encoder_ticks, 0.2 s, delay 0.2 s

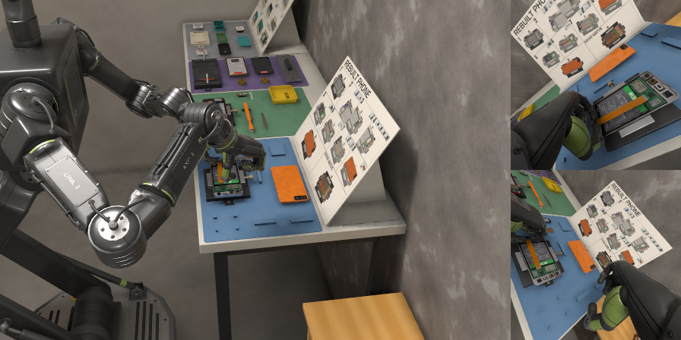R joints 55 51 -48 118 61 -78 25, 474 -171 143, 0 0 -100, 86 51 0, 25, tips 17 19 107, 17 74 108, 6 43 74, -10 41 66, -22 40 59. L joints 35 22 -56 120 9 -101 62, 433 64 29, 1 0 -100, -100 -6 -1, 1, tips 18 -35 106, 19 -57 108, 6 -45 63, -11 -43 56, -22 -42 51. Torso joints 391. Base. Camera 372 -1207 868, 10 82 -56, 99 -13 -1
2673,2623,1507,3389,2738,1164,2327,25,17,19,107,17,74,108,6,43,74,-10,41,66,-22,40,59,2449,2300,1416,3409,2156,895,2755,1,18,-35,106,19,-57,108,6,-45,63,-11,-43,56,-22,-42,51,391,0,0,2048

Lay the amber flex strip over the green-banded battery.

2673,2623,1507,3389,2738,1164,2327,25,16,19,107,17,74,108,6,43,74,-10,41,66,-21,40,58,2442,2295,1413,3402,2141,890,2770,0,18,-38,105,19,-54,106,6,-44,63,-11,-43,55,-22,-42,51,391,0,0,2048
